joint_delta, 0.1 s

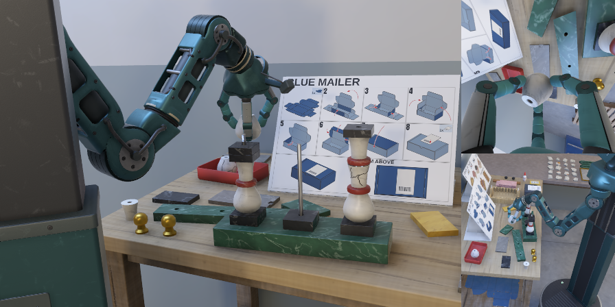R joints 64 23 116 6 -86 -159, 341 -417 199, 38 -9 -92, -22 96 -19, 47, tips 0 -32 152, 27 15 151, -28 16 152. Torso joints 707. Base. Camera -714 -151 428, 95 -20 -25, -22 -97 -6

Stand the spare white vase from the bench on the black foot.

R567506541488456505485t500525490i468484482m533482481 B500500500
